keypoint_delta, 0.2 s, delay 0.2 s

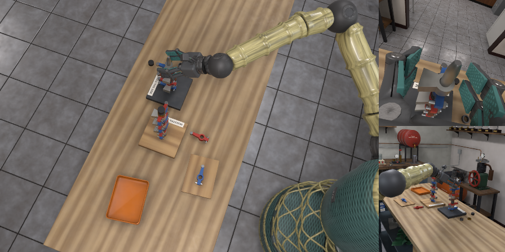R -39 1137 702, -81 50 32, 36 0 93, 71. Camera 1364, 4 93 37, 100 -4 0

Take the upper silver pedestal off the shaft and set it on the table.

R500500500522501557478501444
